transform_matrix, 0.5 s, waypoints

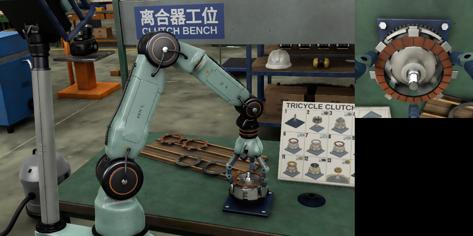R 269 -313 100, -1 1 -100, 48 88 0, 112, tips 0 -64 147, 55 32 146, -55 32 146. Base. Camera -947 -559 772, 87 35 -34, 35 -93 -7
matrix: -0.878 0.478 -0.006 0.269 0.478 0.878 0.006 -0.313 0.008 0.002 -1.000 0.100; gripper: 0.112; thumb: 0.000 -0.064 0.147; index: 0.055 0.032 0.146; middle: -0.055 0.032 0.146
base: 0.000 0.000 0.000

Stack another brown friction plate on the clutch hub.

matrix: -0.878 0.478 -0.006 0.269 0.478 0.878 0.006 -0.313 0.009 0.002 -1.000 0.100; gripper: 0.122; thumb: 0.000 -0.069 0.147; index: 0.060 0.034 0.146; middle: -0.060 0.034 0.146
